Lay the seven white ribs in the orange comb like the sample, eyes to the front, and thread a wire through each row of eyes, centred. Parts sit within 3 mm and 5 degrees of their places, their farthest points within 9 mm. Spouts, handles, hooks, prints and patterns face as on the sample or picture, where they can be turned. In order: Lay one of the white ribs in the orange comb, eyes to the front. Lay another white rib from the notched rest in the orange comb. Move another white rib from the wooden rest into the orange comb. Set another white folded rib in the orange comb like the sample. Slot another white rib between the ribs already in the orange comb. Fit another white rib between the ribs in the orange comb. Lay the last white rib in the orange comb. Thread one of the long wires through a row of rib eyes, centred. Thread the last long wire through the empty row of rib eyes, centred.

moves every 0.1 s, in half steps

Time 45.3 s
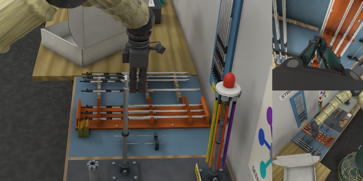C533 R504687544500600501504501400007e466566450

R504500461
R503502481
R500500494
hold
hold
R500514500
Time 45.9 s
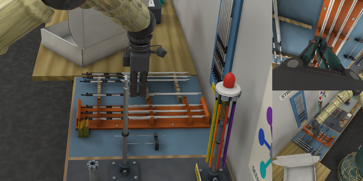C533 R504687540500600500504500400007e466565446

R500528500500498500500
R499528502
R500518503
R499510502
R500508500500500500510
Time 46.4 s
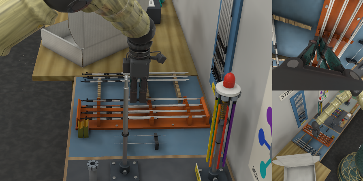C533 R504692541500600500505500400007e467568448

R500504500500500500506
hold
hold
R500498500
R499486502e500498494
